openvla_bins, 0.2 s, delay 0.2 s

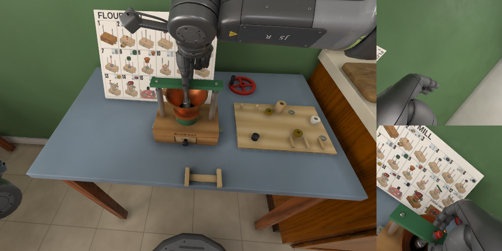R -4 -117 461, -3 63 77, 8 -77 63, 26, tips 15 24 124, 23 65 126, 7 66 125, -10 43 56, -22 42 51. L -422 -54 261, -1 -62 -79, 20 77 -61, 96, tips 15 11 123, 21 -104 125, 4 -105 125, -12 -105 122, -28 -103 103. Base. Head 4 45. Camera 1292, -1 -62 -79

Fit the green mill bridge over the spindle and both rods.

129 131 131 133 128 128 30 128 128 128 128 128 128 128 128 128 128 128 128 128 128 128 128 128 128 128 128 128 255 128 128 128 128 128 128 128 128 128 128 128 128 128 128 128 128 128 128 128 128
